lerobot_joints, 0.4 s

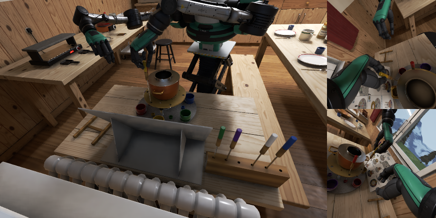R joints 97 40 -63 50 118 -83 -64, 656 -229 994, 6 24 -97, 26 93 25, 22, tips 15 28 124, 23 65 126, 6 65 125, -10 41 66, -22 39 59. L joints 108 18 -79 68 92 -67 0, 633 -32 1004, -2 -1 -100, -64 77 1, 6, tips 15 -35 124, 24 -56 126, 6 -56 125, -10 -41 63, -21 -39 57. Torso joints 178. Base. Camera 1034 368 1261, -58 -47 -67, -58 81 -7
{"right_j1.pos": 96.9, "right_j2.pos": 39.6, "right_j3.pos": -63.1, "right_j4.pos": 49.7, "right_j5.pos": 118.4, "right_j6.pos": -83.2, "right_j7.pos": -64.2, "right_grip.pos": 23, "right_thumb_x.pos": 14.8, "right_thumb_y.pos": 28.3, "right_thumb_z.pos": 124.2, "right_index_x.pos": 23.2, "right_index_y.pos": 65.2, "right_index_z.pos": 125.7, "right_middle_x.pos": 6.3, "right_middle_y.pos": 65.0, "right_middle_z.pos": 124.8, "right_ring_x.pos": -9.9, "right_ring_y.pos": 40.7, "right_ring_z.pos": 65.5, "right_little_x.pos": -21.6, "right_little_y.pos": 39.0, "right_little_z.pos": 59.0, "left_j1.pos": 107.7, "left_j2.pos": 18.3, "left_j3.pos": -79.4, "left_j4.pos": 67.8, "left_j5.pos": 91.5, "left_j6.pos": -66.8, "left_j7.pos": 0.4, "left_grip.pos": 6, "left_thumb_x.pos": 14.9, "left_thumb_y.pos": -34.9, "left_thumb_z.pos": 124.3, "left_index_x.pos": 23.6, "left_index_y.pos": -56.4, "left_index_z.pos": 125.7, "left_middle_x.pos": 6.3, "left_middle_y.pos": -55.6, "left_middle_z.pos": 125.2, "left_ring_x.pos": -9.6, "left_ring_y.pos": -40.5, "left_ring_z.pos": 63.0, "left_little_x.pos": -20.9, "left_little_y.pos": -39.0, "left_little_z.pos": 57.2, "t1.pos": 177.9, "forward.pos": 0.0, "left.pos": 0.0, "turn_left.pos": 0.0}

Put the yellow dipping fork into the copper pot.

{"right_j1.pos": 96.9, "right_j2.pos": 39.6, "right_j3.pos": -63.1, "right_j4.pos": 49.8, "right_j5.pos": 118.4, "right_j6.pos": -83.2, "right_j7.pos": -64.2, "right_grip.pos": 23, "right_thumb_x.pos": 14.7, "right_thumb_y.pos": 28.8, "right_thumb_z.pos": 124.6, "right_index_x.pos": 23.2, "right_index_y.pos": 65.1, "right_index_z.pos": 125.7, "right_middle_x.pos": 6.3, "right_middle_y.pos": 65.2, "right_middle_z.pos": 124.9, "right_ring_x.pos": -9.9, "right_ring_y.pos": 40.7, "right_ring_z.pos": 65.6, "right_little_x.pos": -20.8, "right_little_y.pos": 38.6, "right_little_z.pos": 59.9, "left_j1.pos": 103.4, "left_j2.pos": 19.8, "left_j3.pos": -80.6, "left_j4.pos": 71.0, "left_j5.pos": 88.5, "left_j6.pos": -63.1, "left_j7.pos": 1.5, "left_grip.pos": 0, "left_thumb_x.pos": 15.0, "left_thumb_y.pos": -37.7, "left_thumb_z.pos": 123.6, "left_index_x.pos": 24.0, "left_index_y.pos": -54.7, "left_index_z.pos": 124.8, "left_middle_x.pos": 6.2, "left_middle_y.pos": -54.0, "left_middle_z.pos": 124.8, "left_ring_x.pos": -9.7, "left_ring_y.pos": -40.6, "left_ring_z.pos": 62.7, "left_little_x.pos": -20.6, "left_little_y.pos": -39.0, "left_little_z.pos": 57.2, "t1.pos": 177.9, "forward.pos": 0.0, "left.pos": 0.0, "turn_left.pos": 0.0}
